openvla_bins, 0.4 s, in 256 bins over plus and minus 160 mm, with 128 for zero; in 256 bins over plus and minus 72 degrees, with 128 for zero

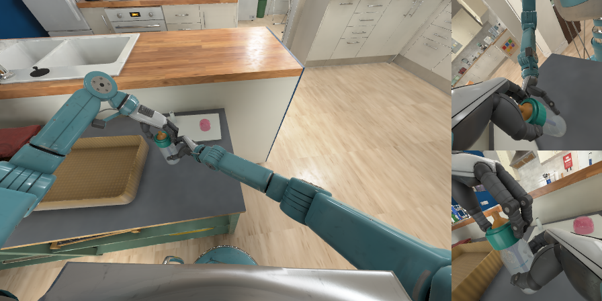R -224 3 615, -89 35 31, -11 -80 59, 50, tips 16 13 124, 21 78 126, 5 79 125. L -227 -43 549, 0 58 82, -100 1 -1, 51, tips 15 -11 124, 21 -78 125, 4 -77 125. Base. Camera 562, 0 -58 -81

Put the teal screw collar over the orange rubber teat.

128 128 128 128 128 128 93 128 128 128 128 128 128 128 128 128 129 129 128 128 175 193 97 128 128 128 128 128 128 128 128 128 128 128 128
